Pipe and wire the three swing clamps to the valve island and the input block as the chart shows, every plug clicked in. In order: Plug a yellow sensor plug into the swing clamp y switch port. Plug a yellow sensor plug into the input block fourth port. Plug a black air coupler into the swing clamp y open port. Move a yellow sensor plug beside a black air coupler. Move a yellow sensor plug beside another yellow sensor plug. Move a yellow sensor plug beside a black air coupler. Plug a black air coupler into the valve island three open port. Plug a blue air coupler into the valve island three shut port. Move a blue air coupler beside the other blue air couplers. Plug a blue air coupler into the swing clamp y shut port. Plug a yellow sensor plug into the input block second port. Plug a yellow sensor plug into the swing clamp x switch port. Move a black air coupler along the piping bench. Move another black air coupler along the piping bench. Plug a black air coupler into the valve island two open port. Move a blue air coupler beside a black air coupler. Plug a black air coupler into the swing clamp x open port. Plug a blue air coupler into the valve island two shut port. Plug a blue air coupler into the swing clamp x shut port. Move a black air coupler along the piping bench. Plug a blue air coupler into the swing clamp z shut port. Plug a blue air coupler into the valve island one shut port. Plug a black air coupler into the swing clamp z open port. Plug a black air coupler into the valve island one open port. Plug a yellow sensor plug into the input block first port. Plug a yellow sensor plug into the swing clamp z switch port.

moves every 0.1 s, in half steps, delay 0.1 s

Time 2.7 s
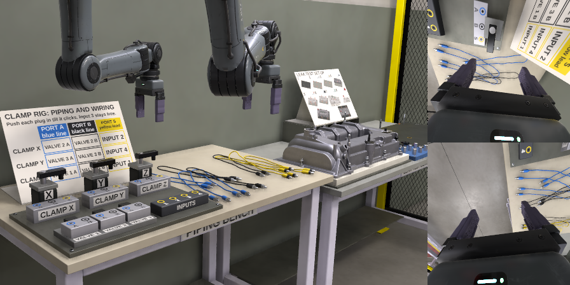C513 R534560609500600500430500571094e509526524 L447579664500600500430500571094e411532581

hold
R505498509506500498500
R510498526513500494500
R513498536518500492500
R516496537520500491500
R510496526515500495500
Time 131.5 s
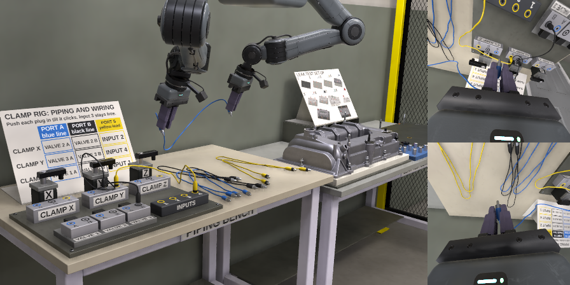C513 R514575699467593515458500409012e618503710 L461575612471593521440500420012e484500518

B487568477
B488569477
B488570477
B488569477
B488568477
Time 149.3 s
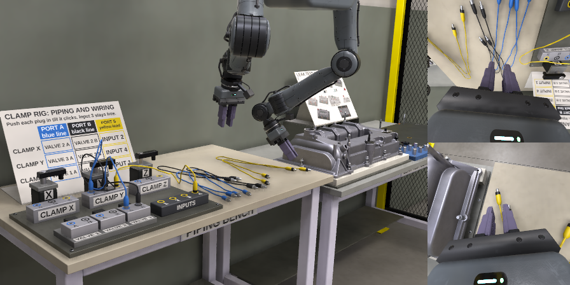C513 R581625721559577475461500408020e619531709 L510582664489597520412500452020e521507565

R535522485496500489500
R522520489496500493500
R509522495
R504520499500500500480
R503512501
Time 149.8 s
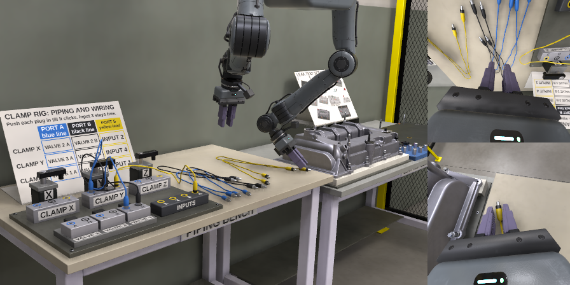C513 R589631717565570472461500408020e616532710 L510582664489597520412500452020e521507565

R502506499
hold
hold
hold
hold
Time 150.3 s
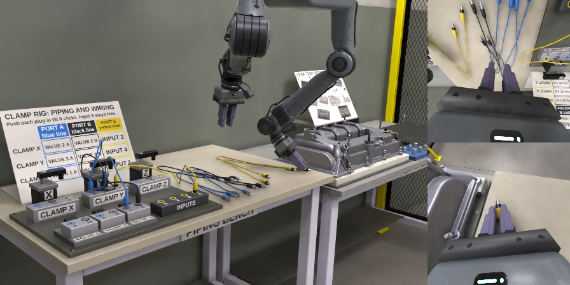C513 R589633717565571473461500408012e615532710 L510582664489597520412500452020e521507565

hold
hold
R500498500
R500492500
R500476500502500508500
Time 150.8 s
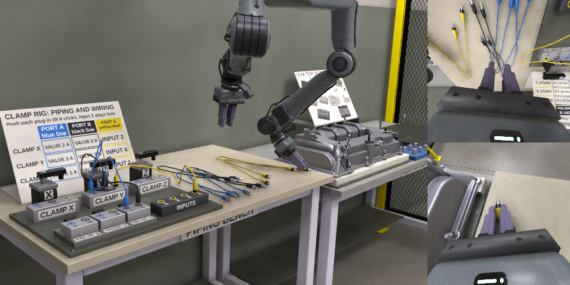C513 R589633717565571473461500408012e615532710 L510582664489597520412500452020e521507565

R500460500506498513500
R500454500507498517500
R490452501506498519500
R475454500505494522500
R460460500504488526500
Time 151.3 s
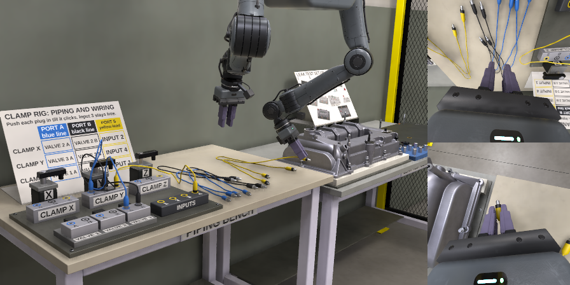C513 R588621718554581478463499407012e629529705 L510582664489597520412500452020e521507565

R448464502505486528500
R444466503505484530500
R444466501503484530500
R444466501503484530500
R442466502503484530500
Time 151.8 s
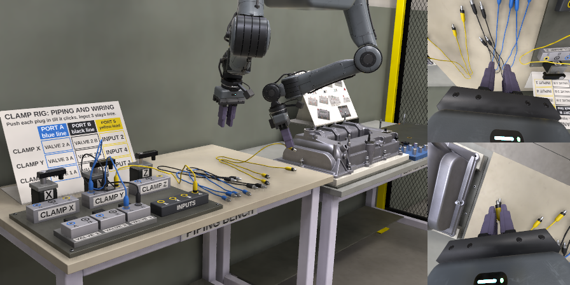C513 R573611718532594488478495403012e637527704 L510582664489597520412500452020e521507565

R442464502503484530500
R443464499503484530500
R443464499505484530500
R441464500505484530500
R439462500504484532500
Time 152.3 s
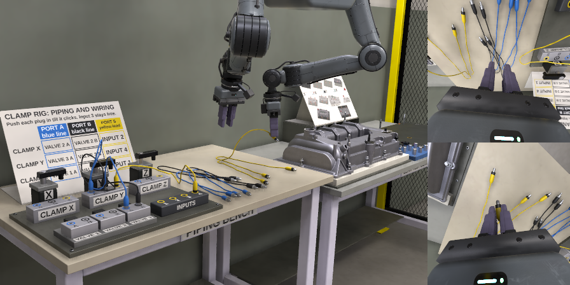C513 R557601718505600495495495400012e641525706 L510582664489597520412500452020e521507565

R441462500504484532500
R446464500503486530500
R452468500503488524500
R464476499502490518500
R479486500502494512500
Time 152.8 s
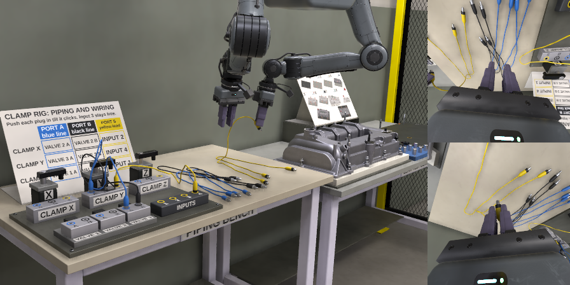C513 R542591718479598497510499400012e642525708 L510582664489597520412500452020e521507565

hold
hold
hold
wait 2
B500497499
B500485497
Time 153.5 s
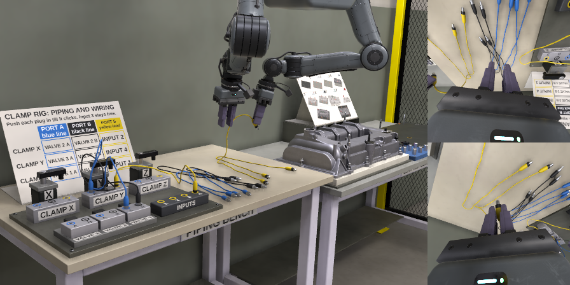C513 R540590718476597497511500401012e643525709 L510582664489597520412500452020e521507565

B499470494
B499457492
B499448490
B499446489
B499449490
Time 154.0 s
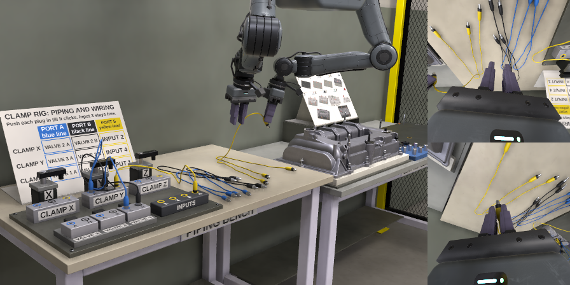C513 R554590731476597498509500400012e656525720 L522582678490597520411500454020e531507579

B499458492
B499471494
B499486497
hold
hold
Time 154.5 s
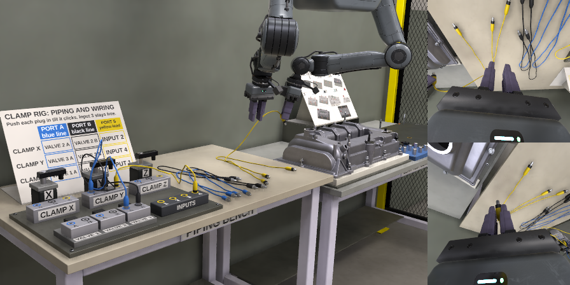C513 R571590746476597499506500400012e672525731 L538582695490597520410500457020e543507595

hold
hold
hold
hold
L500510500495500497500
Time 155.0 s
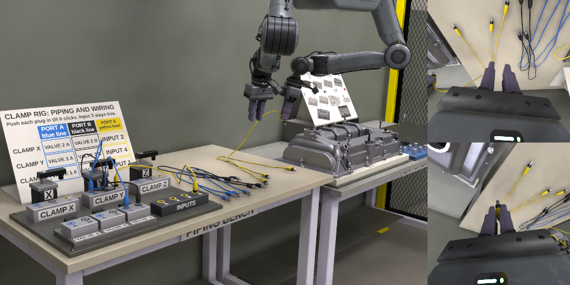C513 R570590746476597499506500400012e672525731 L537582694490597520410500456020e543507594

L501524496487500493500
L504538492480498490500
L505548490475498487500
L503554491472498486500
L505556488470498484500
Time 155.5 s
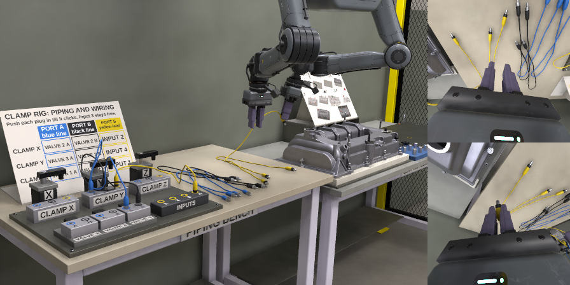C513 R570590746476597499506500400012e672525731 L538590692497600507410501456020e561514603

L505554488468498485500
L503554491468498485500
L503554491470498484500
L505554490470498484500
L505552488470498484500
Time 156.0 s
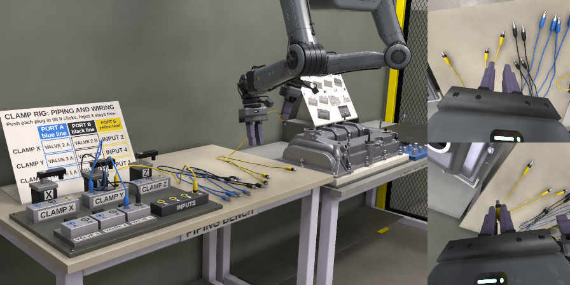C513 R570590746476597499506500400012e672525731 L539606689513597477411501454020e567524623

L503550491470498486500
L503550491470498486500
L503546491473500488500
L503532495480500490500
L501520497487498493500
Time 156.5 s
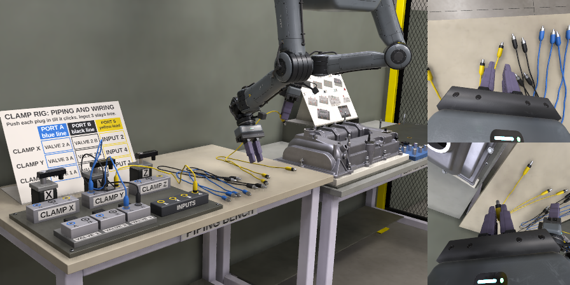C513 R570590746476597499506500400012e672525731 L540620686526584452412500452020e560531641

L501510497
hold
hold
hold
hold
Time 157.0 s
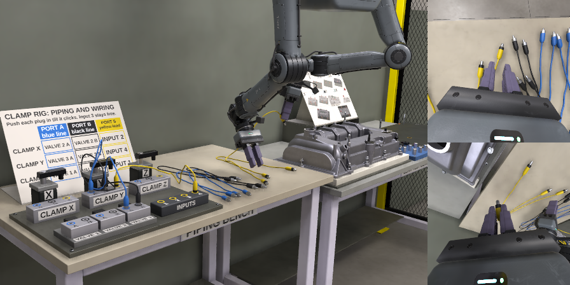C513 R570590746476597499506500400012e672525731 L540623686529580447412500452020e558531645

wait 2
L508508485495506497500
L515518468487510493500
L520522458485510492500
L521522460487512493500
L517524467490510495500
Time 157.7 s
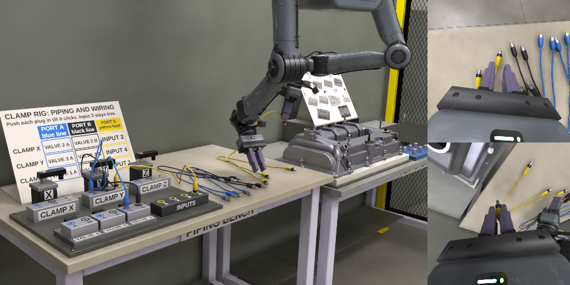C513 R570590746476597499506500400012e672525731 L543626680529575440410500457020e556532646

L510522478492506496500
L505520488
L503520495500500500480
L501514497
L501506502
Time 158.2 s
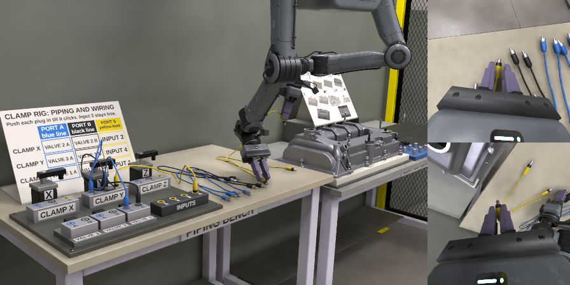C513 R570590746476597499506500400012e672525731 L546632674527570434408500462020e553532648

hold
L500500500
hold
hold
hold
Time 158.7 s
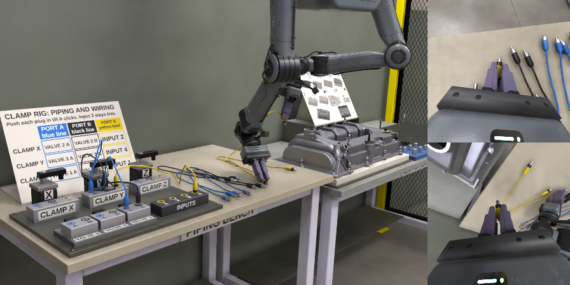C513 R570590746476597499506500400012e672525731 L546633674527570434408500462012e553532649

hold
L500498500
L500494500
L500476500508500504500
R503500501 L500458500514500506500
R510496505501508502500 L499450498517500507500
R521488512501516502500 L497450503518498509500
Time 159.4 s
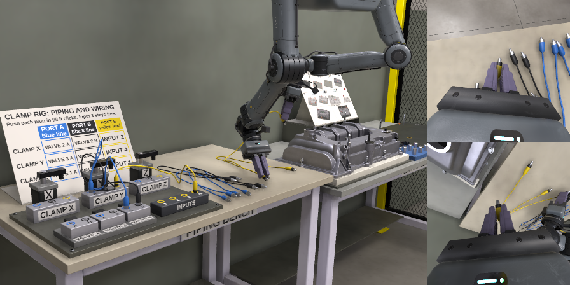C513 R571590746476597499506500400012e672525731 L546628674526575439408500462012e557531641

R534482521501522504500 L490448509523496512500
R541480523502530506500 L485448513525494513500
R544478528502534506500 L481448519528494514500
R547478529503534503500 L478448524529492518500
R546478527503534503500 L478450522529492518500
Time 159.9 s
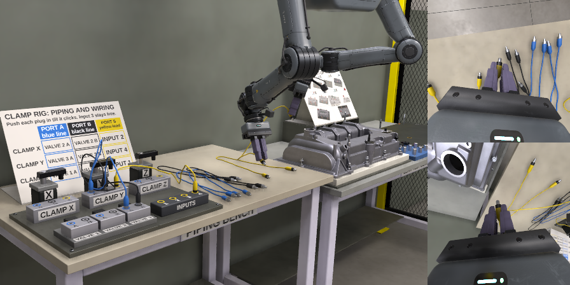C513 R580585751473596506482501402012e683519733 L543613677518589458409499458012e564526625

R547478529502532506500 L478450522530492516500
R547476529502532506500 L478448522531492518500
R548476527502534506500 L478446522531492518500
R546478527504534505500 L476446522531492518500
R544480528503530503500 L476448522529492518500
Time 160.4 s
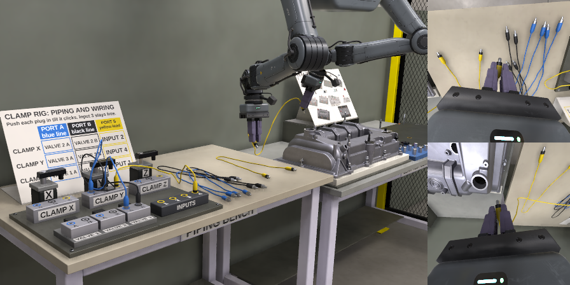C513 R593579759471594516452501412012e696509735 L537598684504599487413497450012e566518610

R534484523501524504500 L476446522529492518500
R524490516501518502500 L476444522530492516500
R513494507 L478444522530492516500
R503498503 L478446524531492518500e365452452
L478454517526494515500e378458471
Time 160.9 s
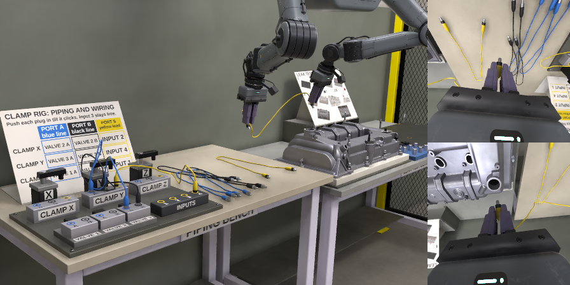C513 R602575764473594523435500424012e702504735 L530583690488598515418498442012e551508595

L485464511518496511500e429474489
L494480508510496505500e468488498
Le489496499
hold
hold
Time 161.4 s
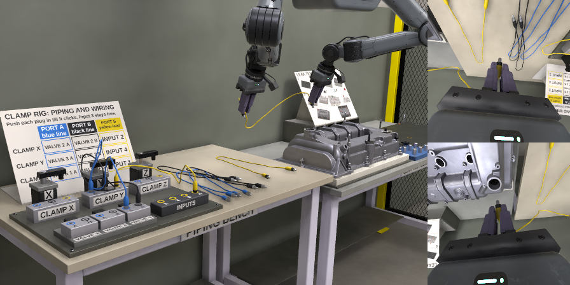C513 R601575764473594523436500424012e702504735 L527575693479594528421500439012e533501591

hold
hold
hold
R499500498
hold
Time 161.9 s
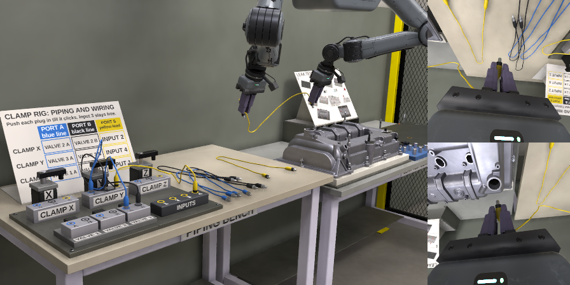C513 R601575764473594523436500424012e702504735 L527575693479594528421500439012e533501591

hold
hold
hold
hold
hold
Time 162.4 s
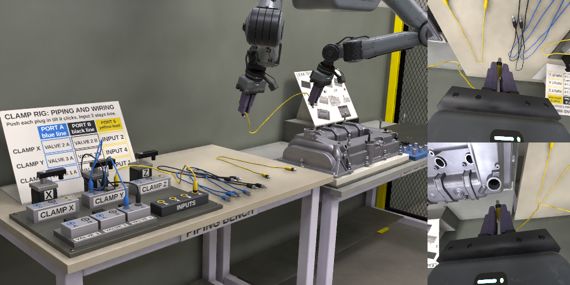C513 R601575764473594523436500424012e701504735 L527575693479594528421500439012e533502591

B500502500
B499506500
L497500499 B498512500
B497518500
R497500499501502502500 B496523500
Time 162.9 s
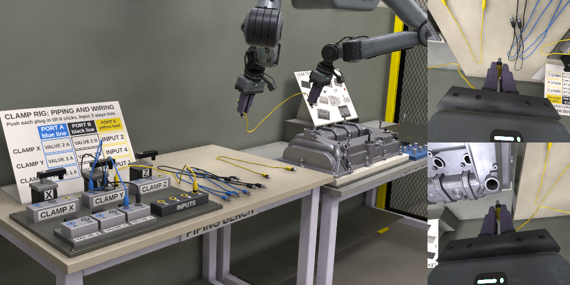C513 R600575762473594523436500423012e700504733 L525575691479594528421500439012e531502589

B494528500
R500500500500500500500 B493534500
B493540500
R499500498 B492544500
B491548500
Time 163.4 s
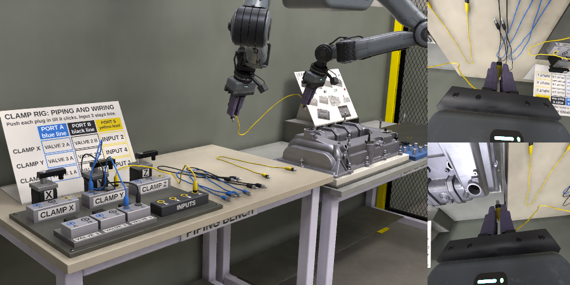C513 R589575748473593523435500424012e690504718 L515575677479594528421500439012e521501575

B490553500
B490557500
B489560500
B488562500
B488564500
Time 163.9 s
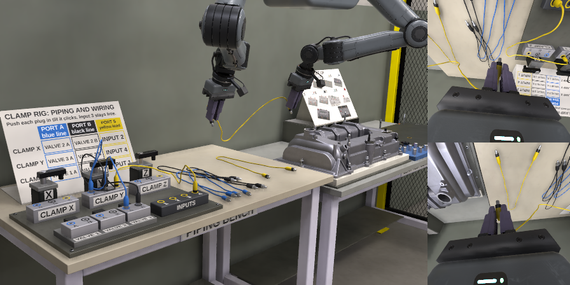C513 R571575722473593523435500424012e672504693 L497575652479594528421500439012e503501550

B488567500
B487569500
B487570500
B487570500
B487570500
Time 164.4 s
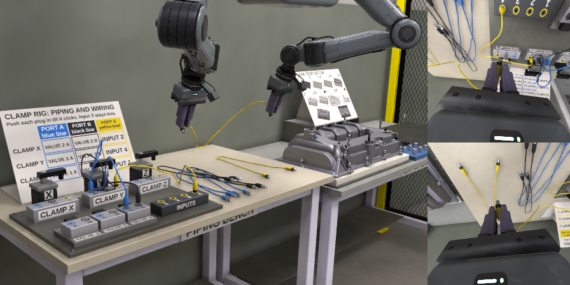C513 R549575691473593523435500424012e649504662 L474575620479594528421500439012e480501519

B487569500
B487568500
B488567500
B488565500
B489562500
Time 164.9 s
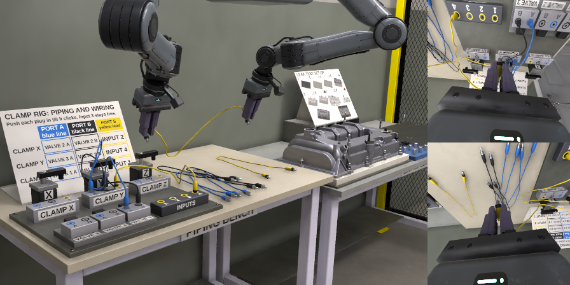C513 R526575659473593523435500424012e626504630 L451575588479594528421500439012e457501487

B489559500
B490556500
B490552500
B491548500
B492544500
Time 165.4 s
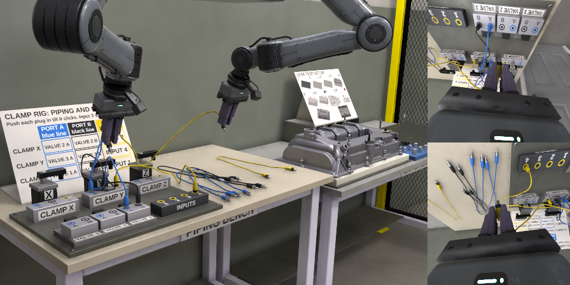C513 R506575632473593523435500424012e607504604 L432575562478594528421500439012e438501460

B493539500
B494533500
R501500502 B495528500
B496523500
B497517500
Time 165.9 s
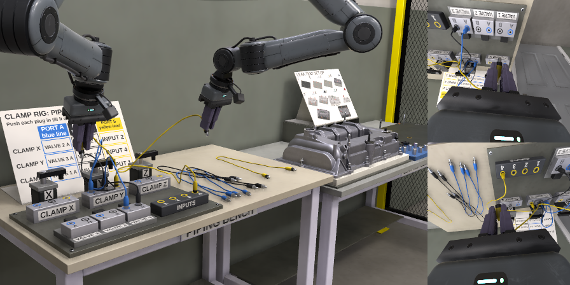C513 R494575615473593523435500424012e594504587 L419575545479594528421500439012e425501443

B498511500
hold
hold
hold
hold
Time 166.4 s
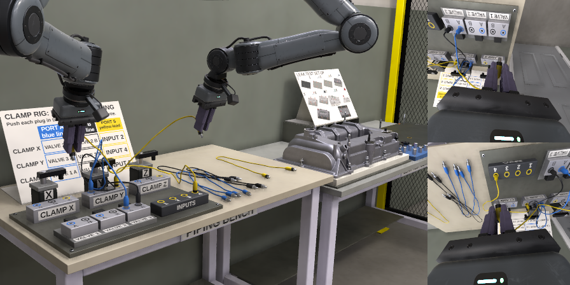C513 R491575611473593523435500424012e591504582 L416575540479594528421500439012e422501439

hold
hold
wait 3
R492508496503498503500 L494506514503504501500
R484516488507494508500 L486512534508510504500
R472526484511490515500 L477518553513516507500
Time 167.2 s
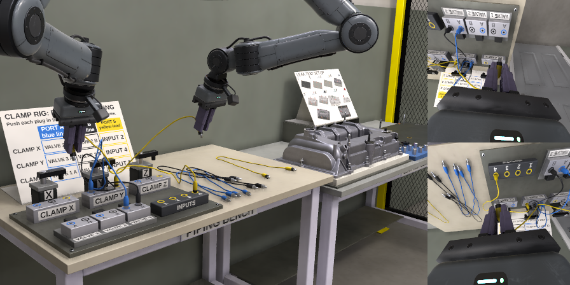C513 R490576611472593524436500423012e591504582 L416576542478593529420500440012e423502439

R466536477512486519500 L472524570517520507500
R460540473515482520500 L465528582519524507500
R457542470516482524500 L465528589521526508500
R455544470516482524500 L463530589522526510500
R459544471515484522500 L465530589521526508500
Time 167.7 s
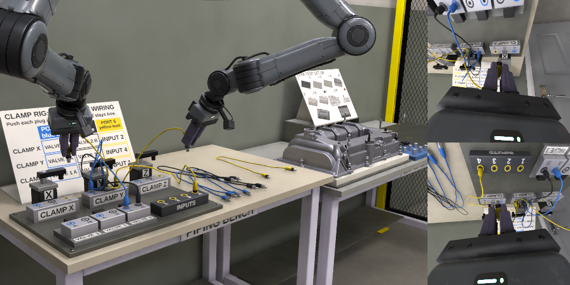C513 R480586604452583530447500415012e588507580 L407583562479586547410502457012e420510449

R467546477512488517500 L464530587521526508500
R480548483508490512500 L467532582519526509500
R489550491504494507500 L476536564515520508500
R494552495501496504500 L483540545510514505500
R497556497 L489546524508508504500
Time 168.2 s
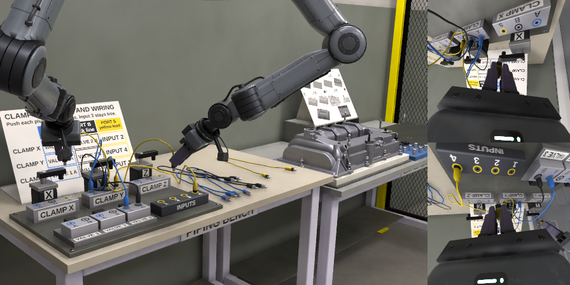C513 R473599599438571532456502410012e582512579 L398592584486574566402500479012e415519464

R500556500 L494552514504506501500
R500548500 L500556506
R500536500 L498556501
R502518499 L502550499
L500538500
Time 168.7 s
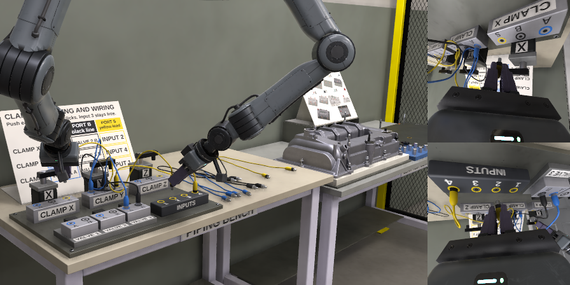C513 R472613599437571532457502410012e576517579 L397606588489571569401500484012e416523472

R500500500 L500520500
hold
hold
hold
hold
hold
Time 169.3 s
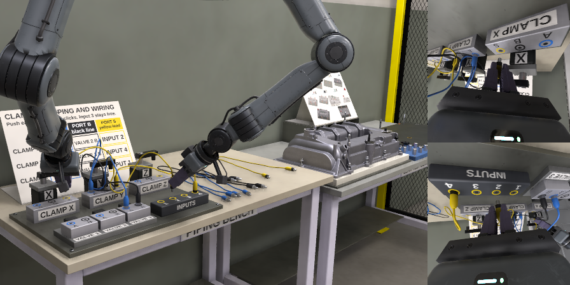C513 R472613599437571532457502410012e576517578 L397612588488572569401500484012e416524475

hold
hold
hold
R503500501 L500500500501500502500
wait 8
R498512501 L500510500
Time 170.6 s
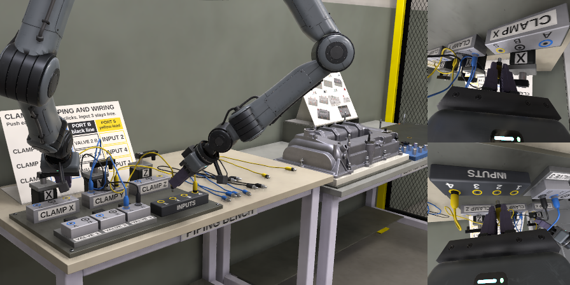C513 R472613599437571532457502410012e576517579 L397612588488571569401499484012e417524474

R498522501 L502522499
R500522500 L502522499
R502518499 L500516500
R500514500 L500514500
R500512500 L500512500
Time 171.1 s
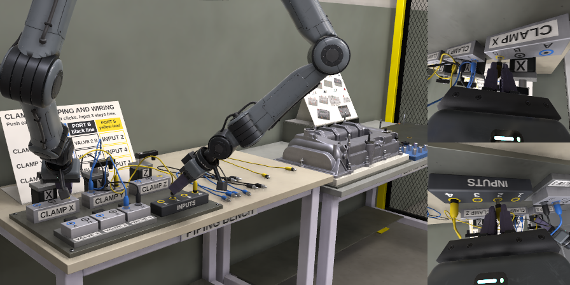C513 R472618599437571532457502410012e573519578 L397616588488571569401499484012e417525477

R500508500 L500508500
hold
hold
hold
R500506500 L500508500
R501512502 L500514500
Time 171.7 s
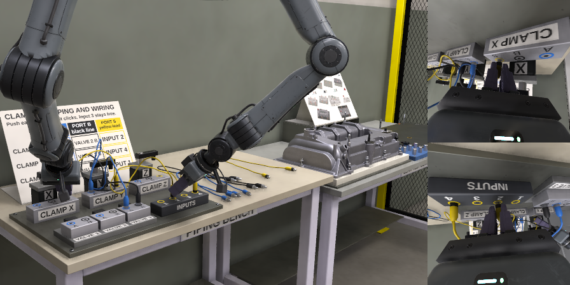C513 R472619599437571532457502410012e572519578 L397617588488571569401499484012e418526478

R501516502 L500516500
R500518500 L502518499
R500516500 L502516499
hold
R500510500499500496500
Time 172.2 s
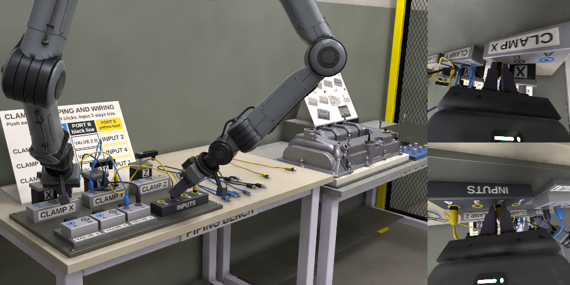C513 R472621599436570532457502410012e571520578 L397619588488570570401499484012e418526479

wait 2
R500506500499500498514 L502506499497500499514
R500502500500500500508 L500502500500500500509
R500500500
L500500500
R499498503
hold
